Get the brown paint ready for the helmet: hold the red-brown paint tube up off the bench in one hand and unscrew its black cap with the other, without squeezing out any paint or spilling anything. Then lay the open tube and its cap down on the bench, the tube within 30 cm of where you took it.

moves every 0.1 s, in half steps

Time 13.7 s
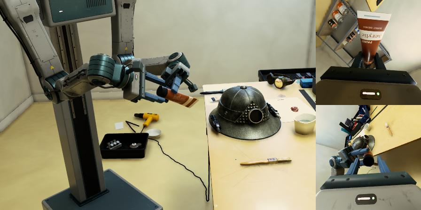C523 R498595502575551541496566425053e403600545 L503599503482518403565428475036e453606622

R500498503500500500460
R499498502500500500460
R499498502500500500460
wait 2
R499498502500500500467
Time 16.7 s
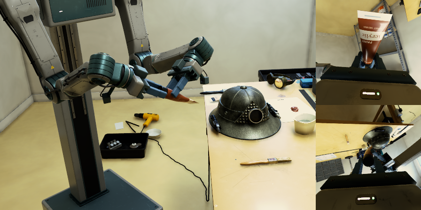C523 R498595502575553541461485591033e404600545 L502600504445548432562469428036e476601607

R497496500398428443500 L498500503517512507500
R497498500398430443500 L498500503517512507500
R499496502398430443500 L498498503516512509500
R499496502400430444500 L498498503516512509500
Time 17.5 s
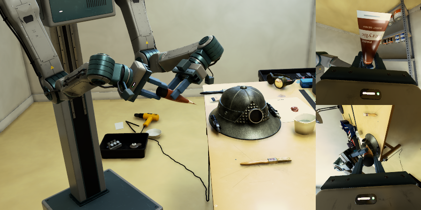C523 R498595502575552541446584494033e403600544 L502600504432553450554490416036e484597599

R497496500426450458500 L498498503512508507500
R494496501453468473500 L499496502
R493494500
R493494500491494496500
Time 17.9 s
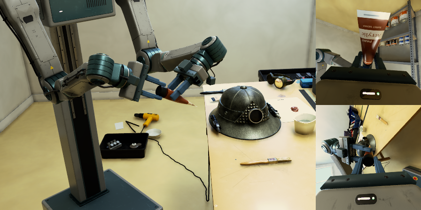C523 R498595502575551541467584456033e403600544 L502600504428553455551496414036e485595596

hold
hold
hold
R488488493 L523510517501500498500
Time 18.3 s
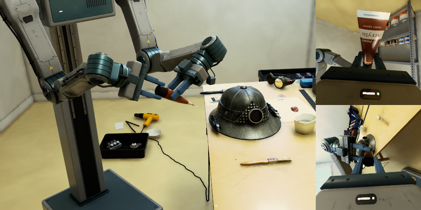C523 R497595502575552541468583455033e403600544 L502600504428553455551496414036e485595596

R478478486 L547522537502498497500
R480466473495502506500 L573524566506494495500
R494458464491502513500 L587514588509490494500
R519454457487502518500 L595500604510486493500
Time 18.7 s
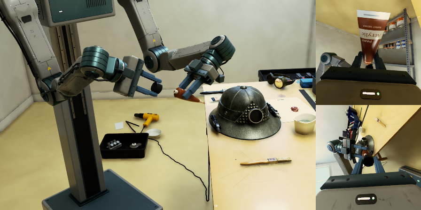C523 R495589497573556539464580453033e402600539 L514604514432557454554498416036e493596604

R540456455485502524500 L595490611510486493500
R554462457484502525500 L592480615510486493500
R561466460484504525500 L588476617510486493500
R563470462482504524500 L585472617510486493500
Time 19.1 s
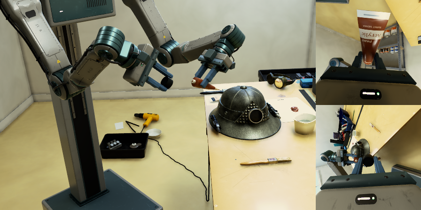C523 R504584489565569533453570447033e416592532 L530601533438563452561500421036e505596622

R564470463482504524500 L584470616510484493500
R566470464482504524500 L582468615510484493500
R566472464482504524500 L582468615509484491500
R569476464482504524500 L582468615509486491500
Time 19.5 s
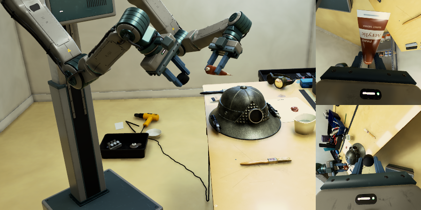C523 R515580483555580525443557441033e430582528 L544597552446568451568502427036e518590643

R569480464482504524500 L584468616509486491500
R569484464482504524500 L582468615510484493500
R569488464484504525500 L584468616510484493500
R568494461482504524500 L584470616509484491500
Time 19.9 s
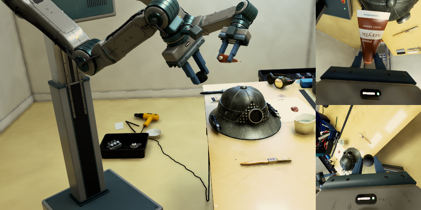C523 R528578477543589516434542438033e441569524 L558592571453573450574502433036e528577665

R568504461482504524500 L584472616508484493500
R563518462482504524500 L585476614508484493500
R558534465482504524500 L587480615508484493500
R545550469482504524500 L587486615509484491500
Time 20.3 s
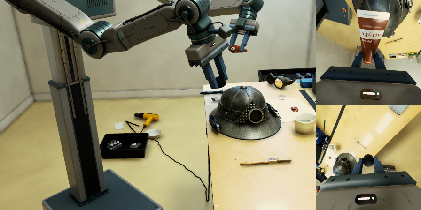C523 R539582471529595506428526436033e450554519 L573589591460577449580502441036e535557685

R534562473482502524500 L585490617509482491500
R520566480485502521500 L587494618509482491500
R509562484487502518500 L588496617507482490500
R501544491491502513500 L588502617507484490500
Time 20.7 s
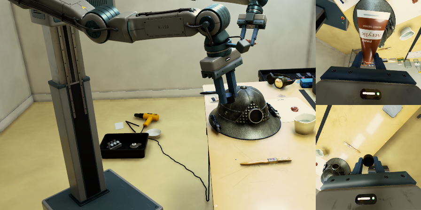C523 R543592468517599498425511435033e455541516 L588589610469580449586501449036e538536698

L588506617506484492500
L588510617506482492500
L587512615506482492500
L583514610506482492500
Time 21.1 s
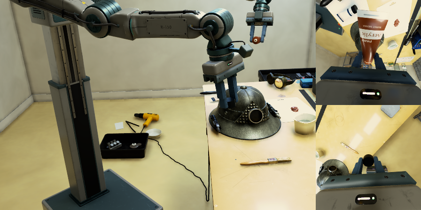C523 R543594467515599496424509435033e456537515 L604591628478583449591498458036e539524701

L571514599506484492500
L546510569
L520504537
hold
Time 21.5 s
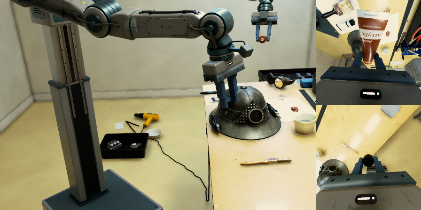C523 R544594467515599496424509435033e456537515 L612593639483585449593497463036e539526701

R493496500
hold
hold
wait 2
R492494504 L492492501
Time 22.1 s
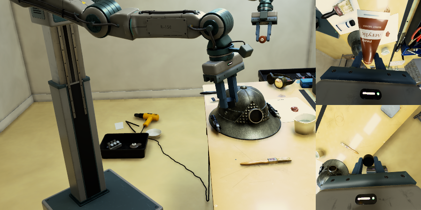C523 R543594467515599496424509435033e456537514 L612594639483585450593497463036e539526701

R490494503
hold
hold
R493496502
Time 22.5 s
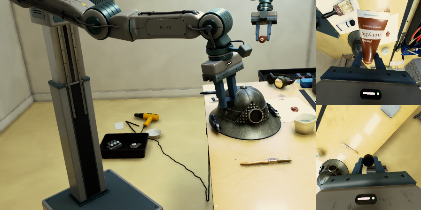C523 R543594467515599496424509435033e456539515 L612593639483585450593497463036e539525701

hold
L493496502
hold
R494502501e501498498 L493500502e500518497
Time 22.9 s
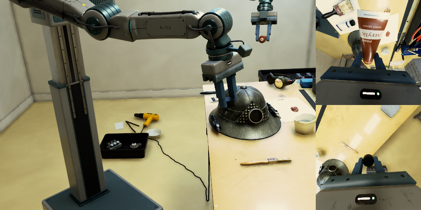C523 R543594467515599496424509435033e456539515 L612593639483585450593497463036e539524701

R494512501e501508498 L493508502e500528497
R494524501e501520498 L493522502e500540497
R494534501e502530497 L494534501e500550497
R494544501e502540497 L494544501e500562497
